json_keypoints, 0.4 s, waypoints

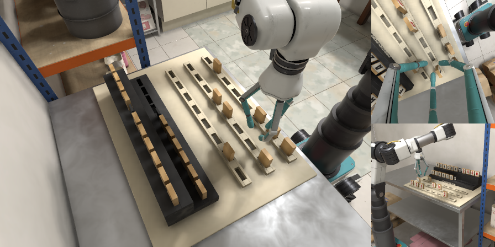R 439 -27 932, 6 1 -100, -50 87 -3, 34, tips 0 -24 199, 21 12 199, -20 11 199. Base. Camera 749 209 1457, -23 -53 -81, -89 46 -5
{"arm": {"points": [431.1, -28.1, 1052.1, 452.2, -50.7, 933.1, 425.2, -3.8, 931.7], "thumb": [0.0, -23.7, 199.1], "index": [20.6, 12.1, 199.5], "middle": [-19.9, 11.3, 199.3]}, "base": [0.0, 0.0, 0.000]}

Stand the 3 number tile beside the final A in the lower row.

{"arm": {"points": [368.3, 22.4, 1025.9, 389.6, -0.4, 907.0, 363.2, 46.3, 905.4], "thumb": [0.0, -23.3, 199.1], "index": [21.1, 12.5, 199.5], "middle": [-19.6, 11.0, 199.2]}, "base": [0.1, 0.0, 0.000]}
